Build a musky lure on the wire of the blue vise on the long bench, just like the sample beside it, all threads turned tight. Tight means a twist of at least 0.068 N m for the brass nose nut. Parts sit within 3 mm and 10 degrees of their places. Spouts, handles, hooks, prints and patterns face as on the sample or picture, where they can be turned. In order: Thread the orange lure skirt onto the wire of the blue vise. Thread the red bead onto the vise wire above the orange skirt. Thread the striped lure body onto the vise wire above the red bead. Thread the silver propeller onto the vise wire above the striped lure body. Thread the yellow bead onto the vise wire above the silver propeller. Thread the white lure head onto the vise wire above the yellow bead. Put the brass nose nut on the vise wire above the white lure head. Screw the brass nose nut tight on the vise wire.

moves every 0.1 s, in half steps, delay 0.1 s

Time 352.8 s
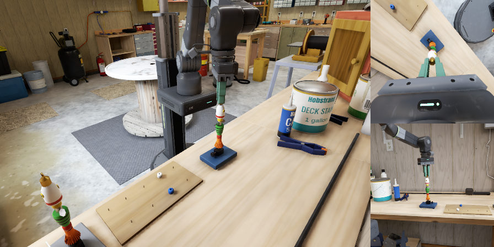C528 R525563409500600500517500599015e517465492

R502506500500616500500
R502506500500614500500
R502506500500614500500
R500506500500616500500
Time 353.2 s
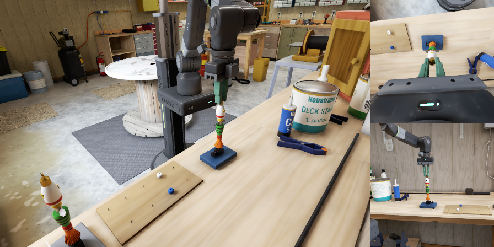C528 R525563409500600500584500554015e517465492

R500506500500616500500
R500506500500616500500
R500506500500616500500
R498506500500616500500
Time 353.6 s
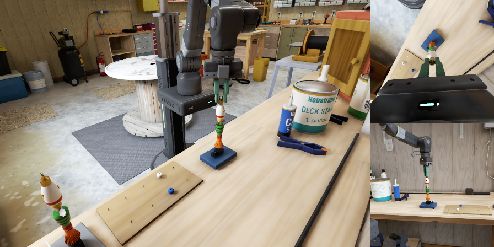C528 R525563409500600500596500473015e517465492

R498506500500616500500
R498506500500616500500
R498506502500616500500
R498506502500616500500
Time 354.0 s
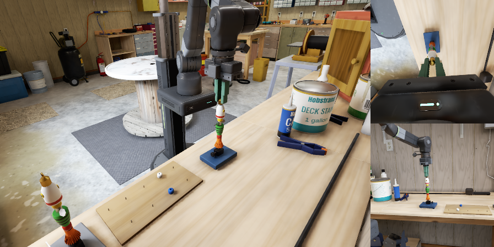C528 R525563409500600500554500416015e517465492

R498506502500614500500
R498506502500614500500
R498506504500616500500
R498506504500616500500
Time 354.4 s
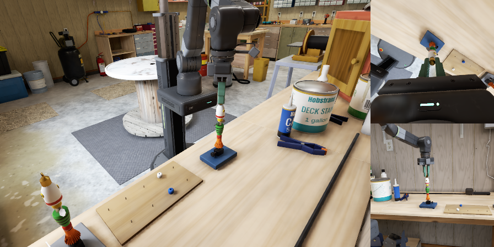C528 R525563409500600500464500407015e517465492

R498506504500610500500
R498506504500584500500
R498506504500552500510
R498506504500526500500
